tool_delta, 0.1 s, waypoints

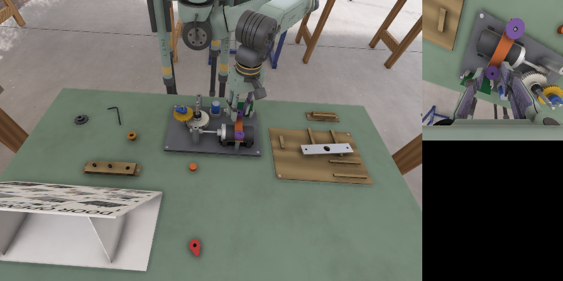R 106 468 470, 0 100 0, -93 0 -38, 35. Base. Camera 1411, 3 80 60, 100 -4 0

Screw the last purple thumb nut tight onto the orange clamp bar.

R501500500500500437500 B500500500
